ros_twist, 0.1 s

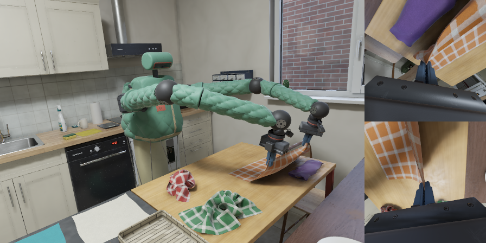R 968 -11 256, -21 -1 -98, 98 0 -21, 2. L 950 377 236, -31 -1 -95, -78 -57 26, 3. Base. Camera 1498 -898 707, -77 60 -23, 63 78 -8

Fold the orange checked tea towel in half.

right_twist: {linear: {x: 0.026, y: 0.000, z: -0.001}, angular: {x: 0.00, y: 0.00, z: 0.00}}
right_gripper: {position: 0.001}
left_twist: {linear: {x: 0.034, y: -0.002, z: -0.002}, angular: {x: 0.00, y: 0.00, z: 0.00}}
left_gripper: {position: 0.003}
cmd_vel: {linear: {x: 0.000, y: 0.000}, angular: {z: 0.00}}
